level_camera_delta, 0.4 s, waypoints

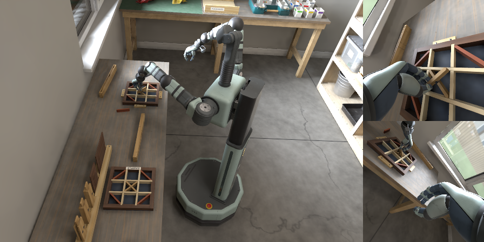R 128 1077 1761, 0 100 0, -99 0 17, 16, tips 13 25 104, 20 54 105, 6 54 105, -8 34 55. L -214 1221 1568, 17 98 -10, 75 -19 -64, 4, tips 12 -30 104, 20 -46 105, 5 -47 105, -8 -36 47. Base. Camera 1277, 5 69 72, 100 -7 0

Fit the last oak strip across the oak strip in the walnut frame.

R500500500500500500500t500500500i500499500m500500500r500500500 L499500497500500500496t502489497i499506498m500504498r500500500
